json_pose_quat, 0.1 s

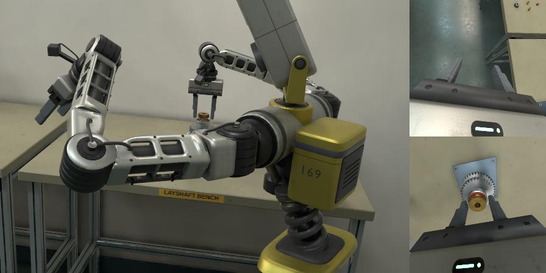R 471 -268 179, 0 0 -100, 84 54 0, 47. L 476 336 295, 63 17 -76, 26 -97 0, 70. Base. Camera -421 1019 635, 53 -78 -32, -81 -58 8
{"right": {"position": [0.471, -0.268, 0.179], "rotation": [0.001, 0.482, 0.876, 0.000], "gripper": 0.047}, "left": {"position": [0.476, 0.336, 0.295], "rotation": [0.044, -0.930, -0.123, -0.342], "gripper": 0.070}, "base": [0.000, 0.000, 0.000]}

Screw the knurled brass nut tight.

{"right": {"position": [0.471, -0.269, 0.179], "rotation": [0.001, 0.264, 0.964, 0.000]}}
